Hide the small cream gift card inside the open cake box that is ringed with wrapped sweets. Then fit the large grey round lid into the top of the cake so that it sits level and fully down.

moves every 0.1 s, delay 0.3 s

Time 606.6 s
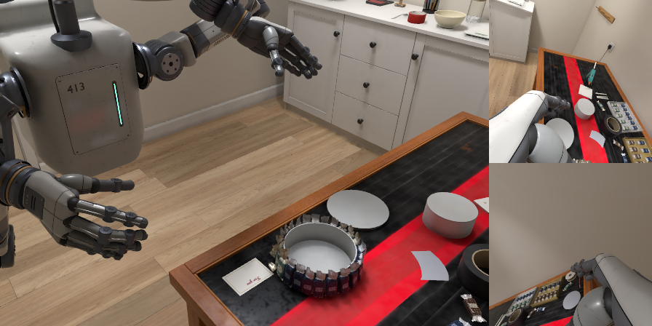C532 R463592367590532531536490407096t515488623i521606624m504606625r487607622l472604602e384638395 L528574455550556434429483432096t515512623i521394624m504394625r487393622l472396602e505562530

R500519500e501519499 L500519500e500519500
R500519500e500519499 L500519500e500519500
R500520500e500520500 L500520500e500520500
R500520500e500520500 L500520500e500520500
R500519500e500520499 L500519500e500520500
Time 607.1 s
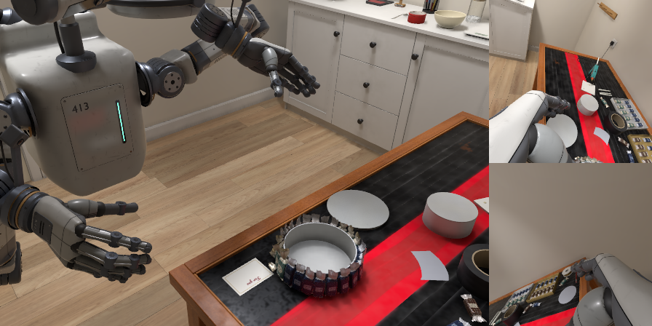C532 R463602367590532531536489407096t515488623i521606624m504606625r487607622l472604602e384649395 L528585455550556434429483432096t515512623i521394624m504394625r487393622l472396602e505572530

R500519500e500520499 L500519500e500520500
R500517500e502519497 L500517500e499518500
R500512500e503514495 L500511500e498513500
L500505500
hold
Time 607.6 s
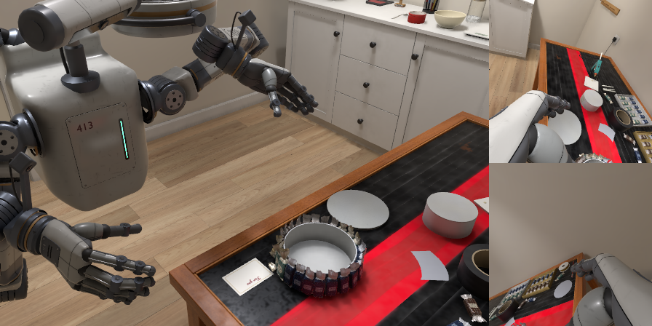C532 R463613367590532531536489407096t515488623i521606624m504606625r487607622l472604602e384660395 L528596455550556434429483432096t515512623i521394624m504394625r487393622l472396602e505583530

hold
L500501500
hold
hold
L501500500
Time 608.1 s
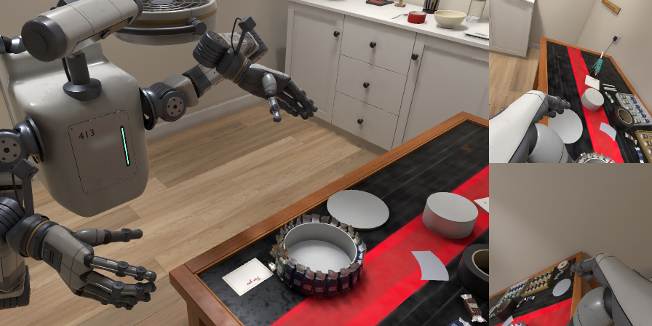C532 R463615367590532531536489407096t515488623i521606624m504606625r487607622l472604602e385663393 L528598455550556434429483432096t515512623i521394624m504394625r487393622l472396602e504587530

L504499501500500501500
L509498503501500502500
L513497505502501502500e500508504
L518497506502502503500e499510506
L523497508502502504500e500513506
L527499510503502504500e502516504
L530502511504504505500e503518502
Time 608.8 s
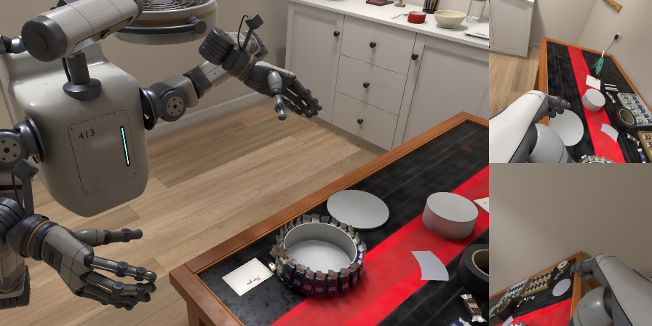C532 R463615366590532531536489407096t515488623i521606624m504606625r487607622l472604602e385663393 L532597456549558435429483432096t515512623i521394624m504394625r487393622l472396602e505589531

L533505512505505505500e504520501
L536508513506507505500e505521499
L537512511507509505500e506521496
L537517509508510506500e507521493
L536522507509512505500e509520489
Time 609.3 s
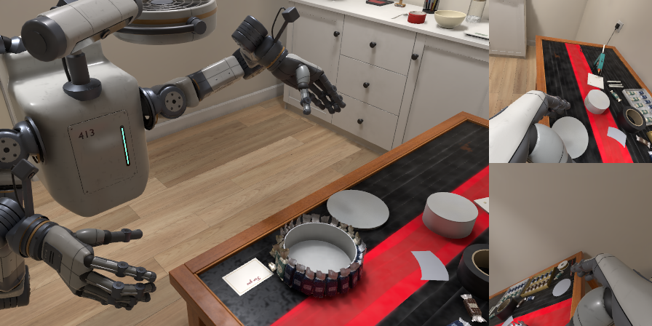C532 R463615367590532531536489407096t515488623i521606624m504606625r487607622l472604602e385663394 L546597462539566436426480435096t515512623i521394624m504394625r487393622l472396602e506598533

Re499499501 L535525503511514504500e510519485
L533527499512515503500e512517482
L531526496514517502500e512513480
L527526493514518502500e512508478
L523523491514517501500e510505479
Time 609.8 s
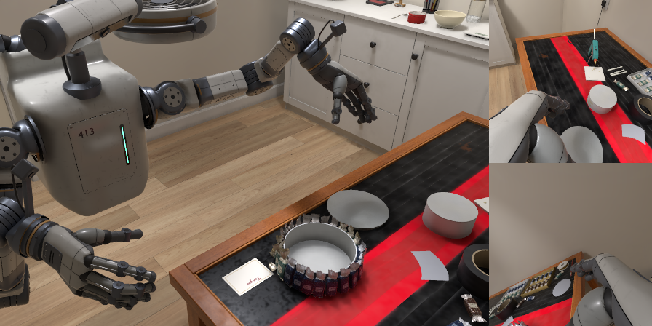C532 R463615367590532531536489407096t515488623i521606624m504606625r487607622l472604602e385663394 L565608467518579441416481449096t515512623i521394624m504394625r487393622l472396602e510609528

L520520491515517499500e509503479
L518516491515517499500e508498480
L516512492514516499500e507495481
L513509493514514498500e506495482
L510506495512512497500e505497485
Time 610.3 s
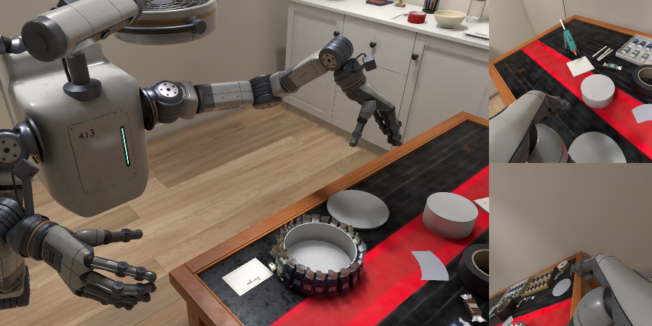C532 R463615367590532531536489407096t515488623i521606624m504606625r487607622l472604602e385663393 L579621464499592462404488474096t515512623i521394624m504394625r487393622l472396602e516613516

L509503496510510497500e503496489
L507502498508507498500e503495491
L505501499506505499500
hold
L501500499501501500500
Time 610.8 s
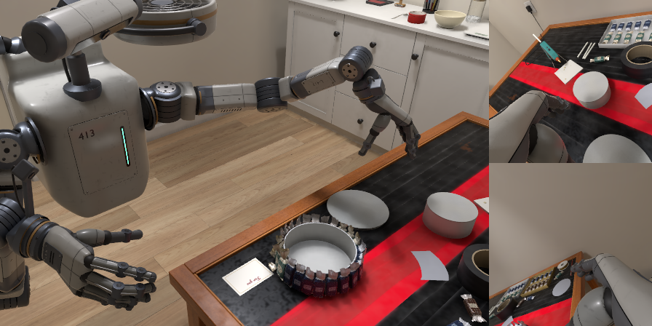C532 R463615367590532531536489407096t515488623i521606624m504606625r487607622l472604602e385663393 L585626462494599486400494497096t515512623i521394624m504394625r487393622l472396602e519611507

L500500500
hold
hold
hold
Ri499500500m500491500r500498500
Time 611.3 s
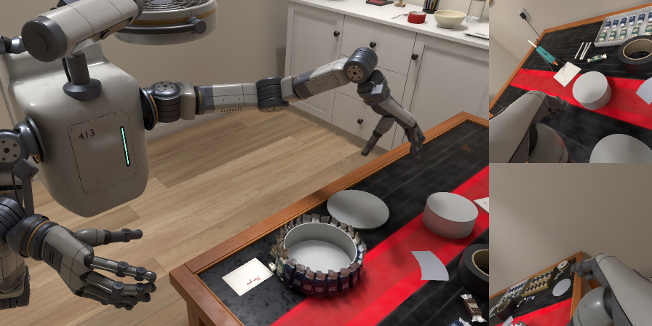C532 R463615366590532531536489407096t515488623i521606624m504606625r487607622l472604602e385663393 L587627462494599492400494502096t515512623i521394624m504394625r487393622l472396602e519610505

Ri497500500m500470494r500475500l501490505
Ri495500500m501448474r501445484l504460505
Ri495500500m502451454r502442458l507438483
Rm502472458r502464448l506450456
Rr501489467l503478457
Rr501499489l500499478
Rr501500498l500501494
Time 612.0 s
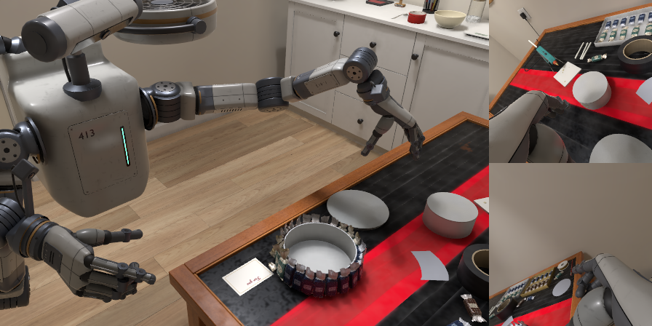C532 R463615367590532531536489407076t515488623i516605624m505552598r488551603l476560605e385663393 L587627462494599492400494502096t515512623i521394624m504394625r487393622l472396602e519610505

Rr500500498l501500498
Rr500500496l500500496
Rl500501497
Rl500500498
hold
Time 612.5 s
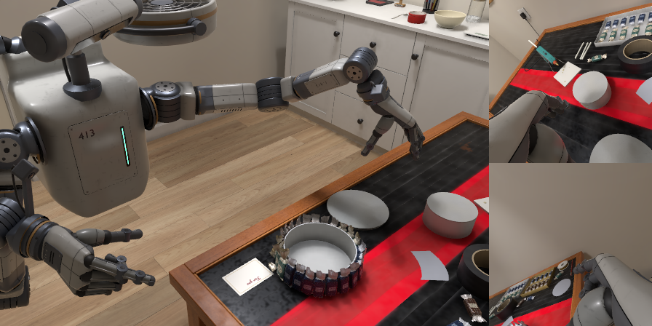C532 R463615367590532531536489407072t515488623i515605624m506544575r490540569l479539562e385663393 L587627462494599492400494502096t515512623i521394624m504394625r487393622l472396602e519610505

R502502502500500501500t500508502i500486502
R509506508498498504500t500512501i500483498
R518511516497496508500t500512501i500485496
R525516522496495512500t500510498i500493494
R530519527495495514500t500509493i500496494
R532521529494494515500t500508496i500496498
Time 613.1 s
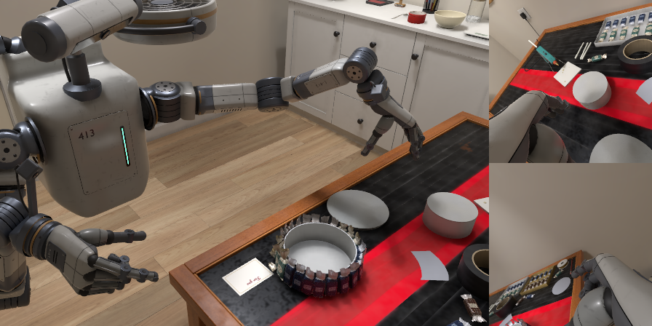C532 R465616368588535532537489408058t515495625i515592625m506544575r490540566l479539559e385663393 L587627462494599492400494502096t515512623i521394624m504394625r487393622l472396602e519610505

R531521528494494515500t500497502i500500498
R531522528494494515500t500499500
R531522528494494515500t500504496i500499500e523486494
R531523528494495515500t500513496i501492500m500500498r500501498l500501499e521481489
R530523526494495515500t499501495i500500499m500500499r500501500l500501500e520476486
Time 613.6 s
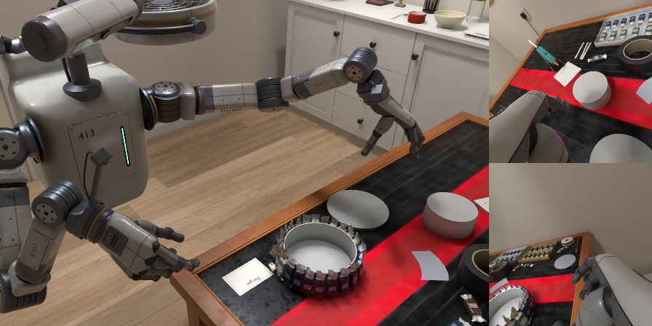C532 R480628382573559535549492413041t515507621i515583618m506544575r490540566l479539559e395659390 L587627462494599492400495502096t515512623i521394624m504394625r487393622l472396602e519610505

R530524526494495515500t500501500i500498499r500500499e521471485
R528525524495495515500t500494500i500505499r500500501l500500501e523471489
R524525519495496513500t500497499i500503500m500500501e525480499
R519522515496497511500t500498497e523489506
R512516509497498508500
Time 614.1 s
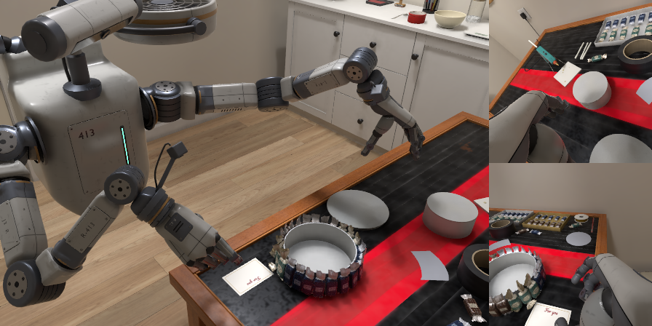C532 R495641397549580533559497419036t515512617i515581616m506544573r490540566l479540559e407648384 L587627462494599492400495502096t515512623i521394624m504394625r487393622l472396602e519610505

R507511505497499505500
R503506502
R501502501500500501500
hold
hold
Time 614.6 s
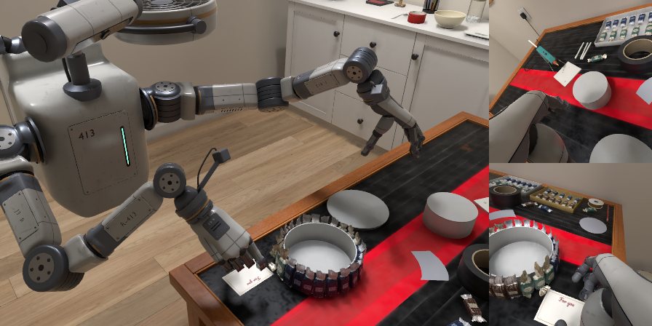C532 R503652404532590529563503422040t515509615i515584616m506543574r490540566l478540560e417641386 L587627462494599492400494502096t515512623i521394624m504394625r487393622l472396602e519610505

R500501500500502500500
R501503501500505500500
R501505502500507500500
R501505501500508499500
R501504501500506499500
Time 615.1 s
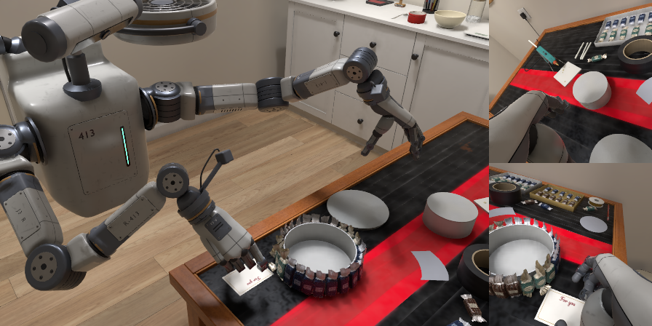C532 R504653404531591529562503422040t515509615i515584616m506543574r490540566l478540560e417641386 L587627462494599492400494502096t515512623i521394624m504394625r487393622l472396602e519610505

R500504501500504500500
hold
hold
hold
R501505499500497500500
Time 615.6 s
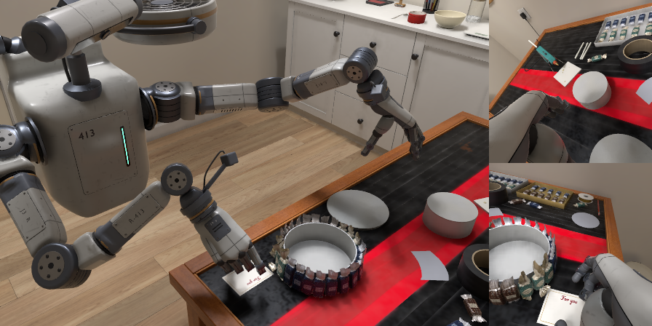C532 R504655405535590525553503415040t515509615i515584616m506543574r490540566l478540560e419643388 L587627462494599492400494502096t515512623i521394624m504394625r487393622l472396602e519610505

R501510498500493500500
R500516498500492501500
R500518498500493501500
R500516499500495500500
R500511499
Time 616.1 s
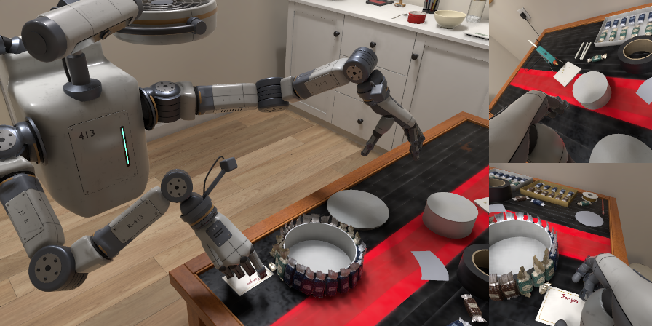C532 R504658404533591527558503418040t515509615i515584616m506543574r490540566l478540560e417644388 L587627462494599492400494502096t515512623i521394624m504394625r487393622l472396602e519610505

R500506500
R500502500500500500500
hold
hold
R500501500
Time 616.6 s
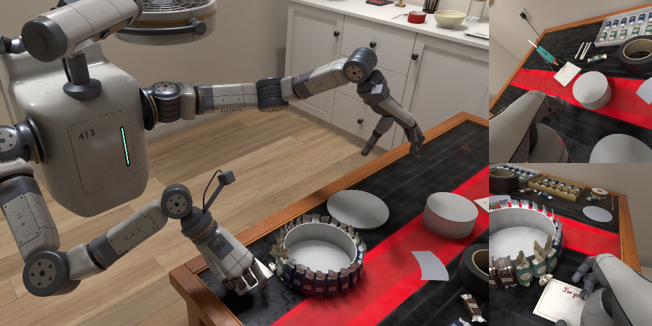C532 R504665404531591529563503422040t515509615i515584616m506543574r490540566l478540560e414647388 L587627462494599492400494502096t515512623i521394624m504394625r487393622l472396602e519610505

R500503500
R500506499
R500507499
R499508500i499501500
R499508501
R499509501i498502501
Rt499500501i498502501
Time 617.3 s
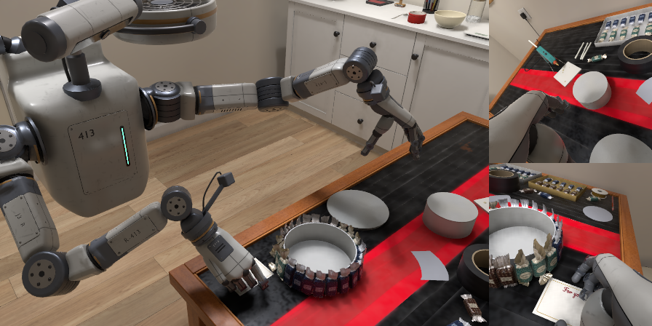C532 R504665404532590529563503422039t515509615i516583616m506543574r490540566l478540560e413648388 L587627462494599492400494502096t515512623i521394624m504394625r487393622l472396602e519610505

Ri498503501
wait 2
R499510500t500505493i500496493
R499511500
R499510500t500505494i500494494
R500507500t499501500i500499500
Rt499502502i500496501m500500499r500500499l501500499
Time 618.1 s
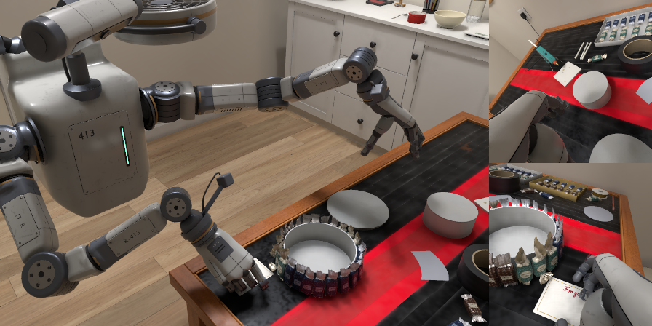C532 R504667404532590529563502422036t516512611i516581611m506543574r490540566l478540560e413648388 L587627462494599492400494502096t515512623i521394624m504394625r487393622l472396602e519610505

R499507499m500500497r500500497l500500498
R499508500l500500497
Rm500500497r500500497
Rm500500497r500500497l500500498
hold
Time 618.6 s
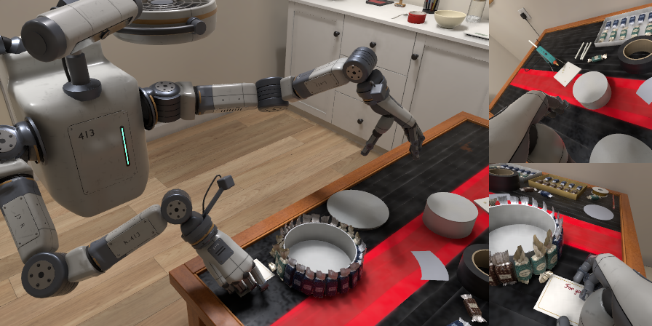C532 R504667404532590529563502422034t517513609i516580609m506544572r490540564l479540558e413648388 L586627462494599492400495502096t515512623i521394624m504394625r487393622l472396602e519610505

hold
R499502501
R498494500
R498483500
R498472501m500500499r500501499l501501499 L500499500
R498465501t500503499
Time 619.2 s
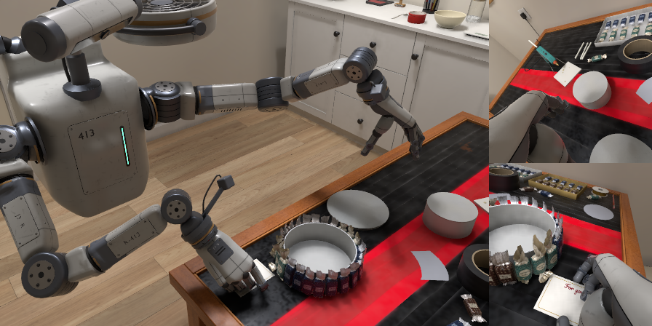C532 R504667404531590529563503422034t517513610i516580609m506544569r490540561l478540556e413648388 L587627462494599492400494502096t515512623i521394624m504394625r487393622l472396602e519610505

R499461500500499500500
R505459501498495499500
R508468502497494499500t501502496i501498498m500500506r500499506l500498505e512478496
R505484502498496499500
Rt500502498
